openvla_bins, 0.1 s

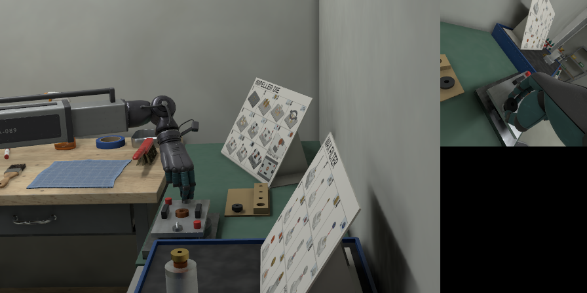R -91 121 1674, 6 95 29, 35 25 -90, 22, tips 14 30 121, 23 68 123, 6 66 123, -8 28 65, -17 31 57. Base. Camera 1573, -4 -96 -28

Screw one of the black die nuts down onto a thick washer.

128 128 128 131 171 141 20 128 127 128 128 128 128 128 128 128 128 128 128 128 128 128 128 128 128
